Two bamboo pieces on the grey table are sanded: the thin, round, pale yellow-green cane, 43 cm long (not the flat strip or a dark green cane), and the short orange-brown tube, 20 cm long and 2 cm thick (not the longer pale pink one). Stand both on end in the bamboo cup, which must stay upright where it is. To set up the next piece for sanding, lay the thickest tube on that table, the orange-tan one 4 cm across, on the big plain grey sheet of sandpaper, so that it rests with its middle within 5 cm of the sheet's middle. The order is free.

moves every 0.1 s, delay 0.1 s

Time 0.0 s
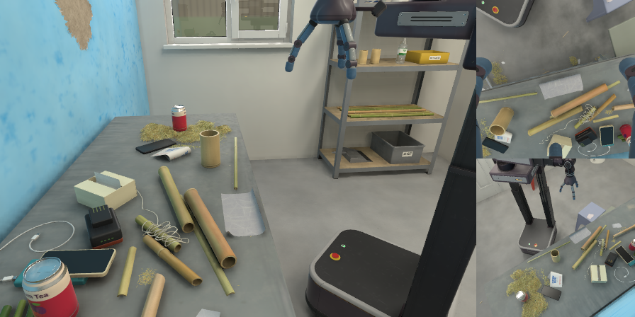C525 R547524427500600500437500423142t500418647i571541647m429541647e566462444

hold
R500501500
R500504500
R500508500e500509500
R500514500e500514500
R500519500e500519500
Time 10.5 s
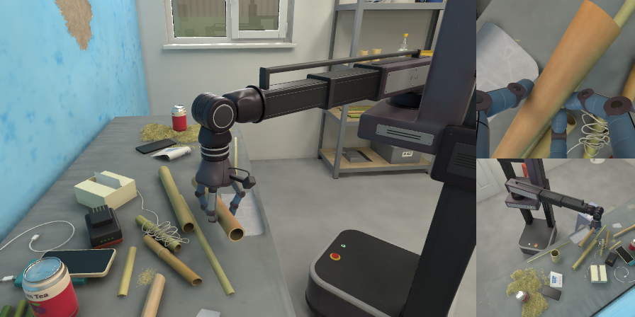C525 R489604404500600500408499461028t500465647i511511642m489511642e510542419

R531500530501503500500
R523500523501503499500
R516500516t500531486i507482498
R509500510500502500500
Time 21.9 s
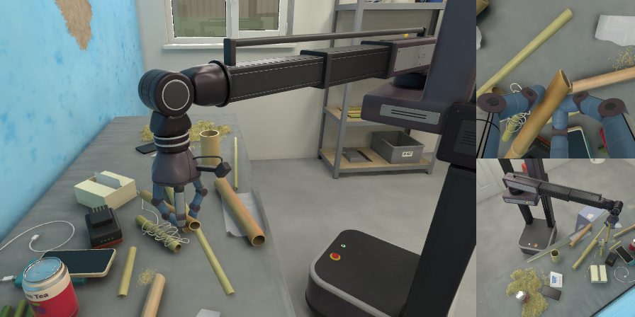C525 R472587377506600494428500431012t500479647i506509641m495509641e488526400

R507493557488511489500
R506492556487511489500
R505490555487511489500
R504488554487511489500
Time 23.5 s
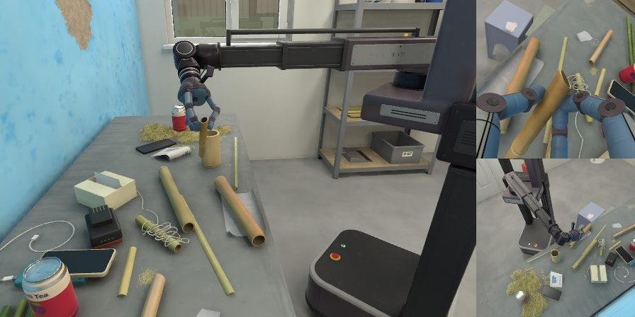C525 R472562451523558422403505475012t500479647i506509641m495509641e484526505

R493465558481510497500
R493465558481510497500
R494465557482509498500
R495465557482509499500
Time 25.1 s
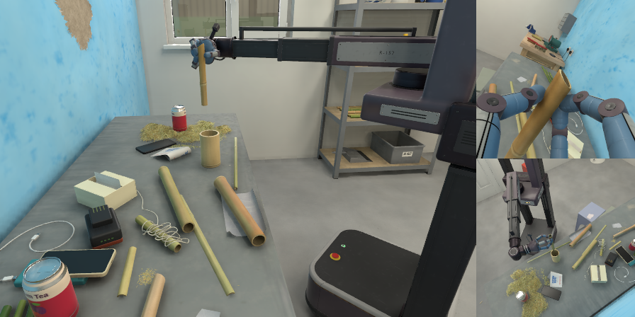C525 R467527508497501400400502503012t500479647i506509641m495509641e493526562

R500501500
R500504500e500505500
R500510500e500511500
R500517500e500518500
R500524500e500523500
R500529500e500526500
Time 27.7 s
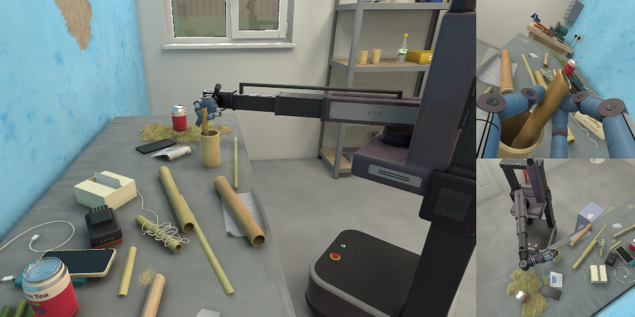C525 R467579508497501400400502503012t500479647i506509641m495509641e493579562

R501500500
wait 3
Rt500525487i486488489m515488489
Rt500516492i494493495m506493495
Rt500501497i509501502m491501502
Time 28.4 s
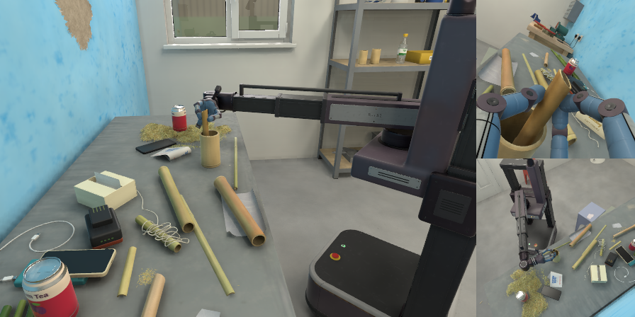C525 R467579508497501400400502503012t500479647i506509641m495509641e493579562

Rt500492500i518507505m482507505
Rt500491500i520508505m480508505
Rt500491501i517505504m482505504
Rt500497500i507501501m493501501
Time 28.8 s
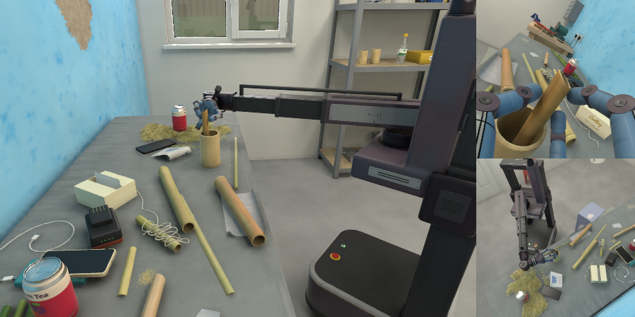C525 R467579508497501400400502503040t500471646i523516646m478516646e493579562

Ri501499500m498499500
Rm501499500
R499500500i499499500m501499500
R498500500
hold
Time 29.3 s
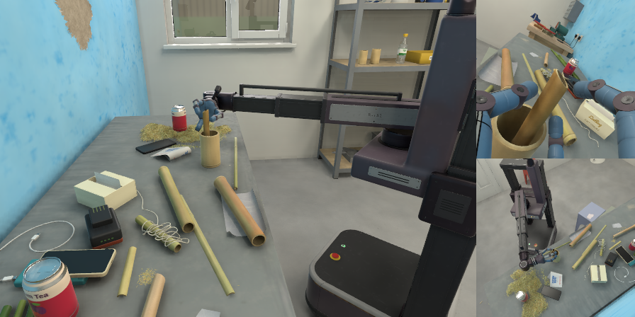C525 R467579508497501400400502503045t500469646i526515646m474515647e493579562

hold
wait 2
R500496501e499497500
R500490501e499491500
R500482500e499483500
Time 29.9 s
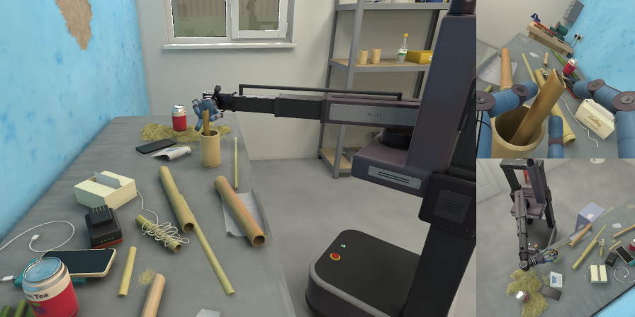C525 R467578508497501400400502503045t500469646i526515646m474515647e493578562

R500475500e499477500
R500469500e499473500
R500465500e499472500
R500465500e499472500
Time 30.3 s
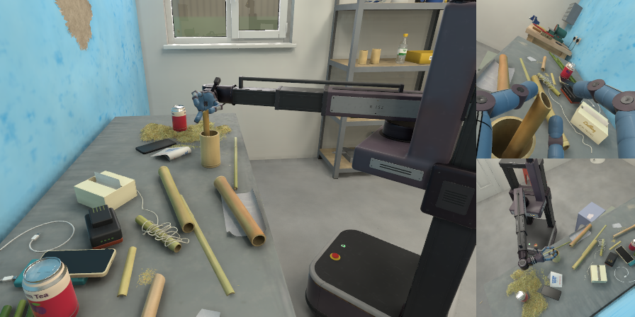C525 R467569508497500400400502503045t500469646i526515646m474515647e493569562

R500468500e499472500
R500469500e499472500
R500470500e499472500
R500469500e499472500
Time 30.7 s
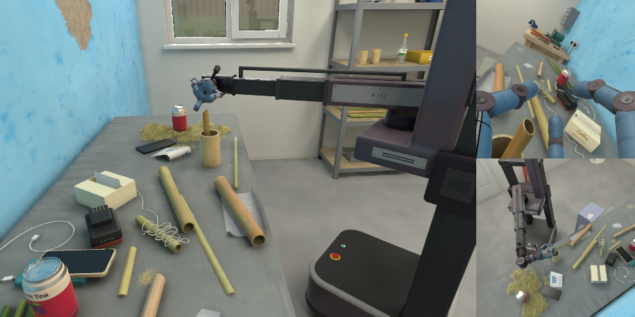C525 R466558508497499400400502503045t500469646i526515646m474515647e493559562

R500469500e499472500
R500470500e499472500
R500470500e499472500
R500470500e499472500
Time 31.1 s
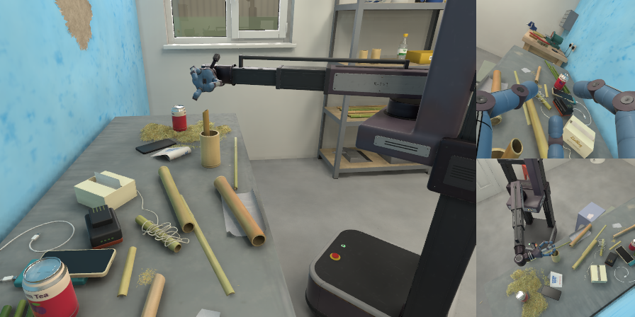C525 R466548508497499400400502503045t500469646i526515646m474515647e493549562

R500471500e499472500
R500476501e499473500
R500484501e499480500
R500492501
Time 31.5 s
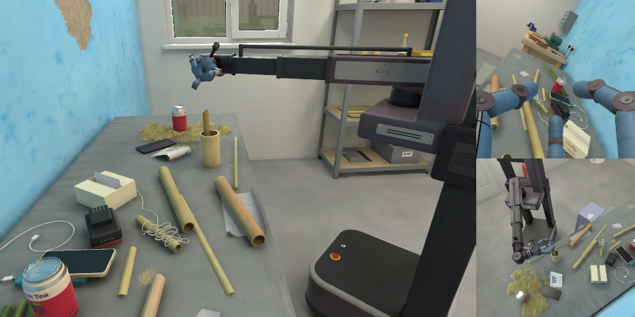C525 R466540508497501400400502503045t500469646i526515646m474515647e493539562

R500498500
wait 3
Rt500496502i503502502m497502502
Rt500484504i516509504m484509504
Rt500467504i529517503m469518503
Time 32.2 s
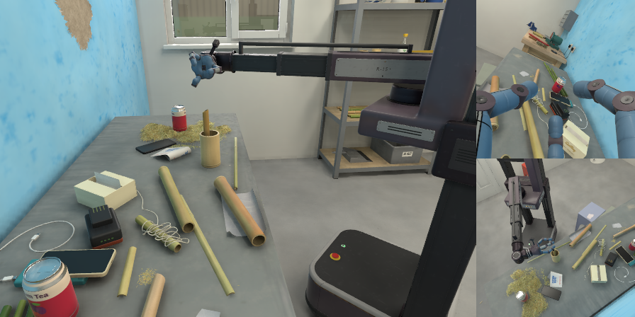C525 R466540508497501400400502503050t500467648i528516648m472516648e493539562

Rt500457499i534519499m466520499
Rt500467496i530517496m471517496
Rt500482496
Rt500493498
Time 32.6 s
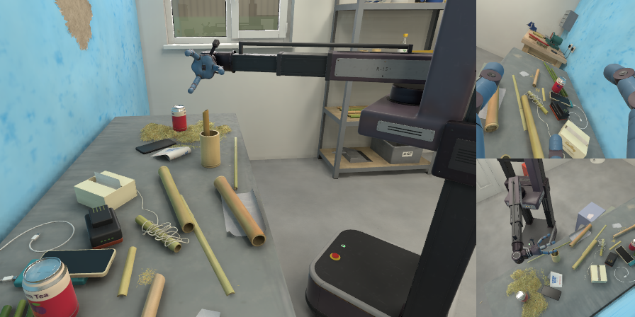C525 R466540508497501400400502503138t500422648i566538648m434538648e493539562

hold
hold
R506502510501502500500t500502500i499500500
R514505521503505499500t500508500i495497500m505497500
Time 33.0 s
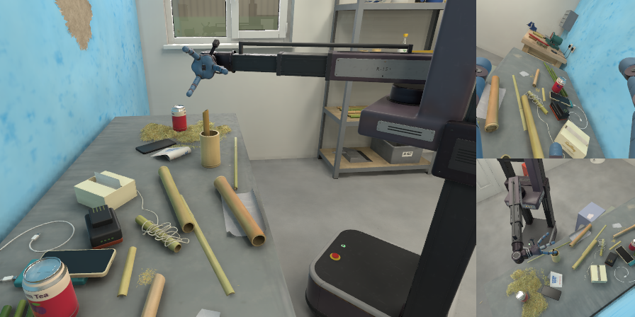C525 R466540508497501400400502503142t500418647i571541647m430541647e493539563

R525514531507508498500t500512500i490494500m510494500
R532523533511510496500t500511499i491495499m509495499
R534533525516509494500t500508499i491495499m508495499
R532539513519507492500t500506500i491495500m508495500
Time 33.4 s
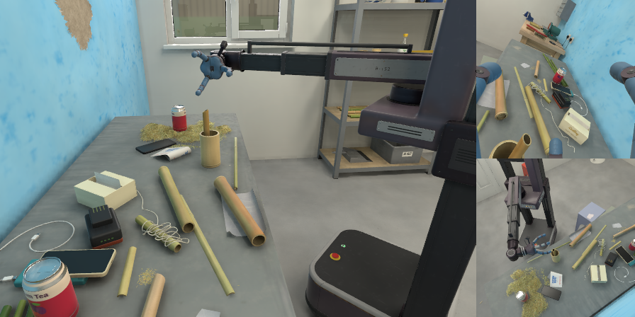C525 R475545518487510401401504513123t500431647i560535647m440535647e508539571

R528543500521505492500t500505500i490494500m510494500
R525544492522504492500t500505500i489494500m510494500
R523544487522502492500t500506500i490494500m509495500
R522543485522501493500t500507500i490494500m510494500
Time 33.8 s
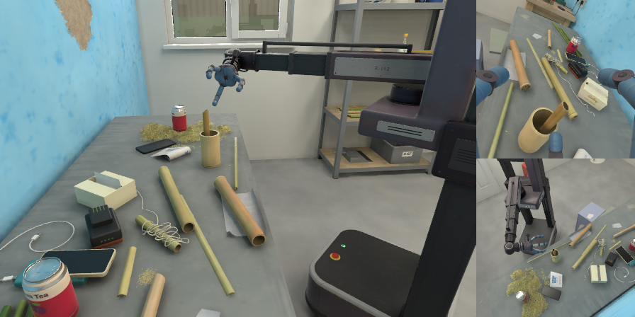C525 R484560518483535408403509521100t500438647i548528647m451528647e519539565

R520542483523499494500t500508500i490494497m510494499
R519540483523499495500t500509500i490494493m510494495
R517538483523498495500t500509500i490494489m510494490
R516536483523497496500t500509500i489494489m511494487
